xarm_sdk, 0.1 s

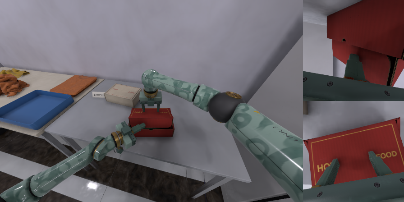R 581 3 129, 8 0 -100, 1 -100 0, 70. L 481 46 111, 62 -77 -16, 79 60 14, 0. Base. Head 0 40. Camera 165 0 547, 76 0 -65, 0 -100 0
right.set_servo_cartesian([581.2, 3.1, 129.1, -180.0, -4.6, 0.4])
right.set_gripper_position(544)
left.set_servo_cartesian([481.3, 45.5, 111.5, 138.9, 77.8, 87.0])
left.set_gripper_position(0)
base.move(0.0, 0.0, 0.0)
head.move(-0.1, 40.2)

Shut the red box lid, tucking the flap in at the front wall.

right.set_servo_cartesian([576.7, 2.2, 119.4, -180.2, -4.3, 0.6])
left.set_servo_cartesian([476.8, 46.1, 98.3, 144.4, 77.8, 92.4])
left.set_gripper_position(3)
